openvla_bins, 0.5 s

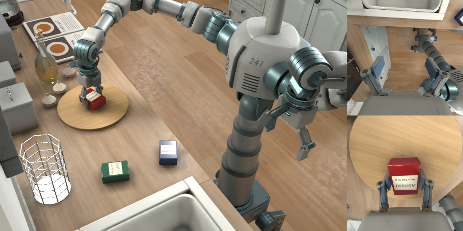R -309 -60 1464, -4 74 67, 63 -50 59, 59. L 263 66 914, -3 73 68, -52 -59 61, 96. Base. Camera 995, 3 -74 -68

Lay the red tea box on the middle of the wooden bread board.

128 134 133 128 128 128 149 128 128 128 128 128 128 255 128 128 128
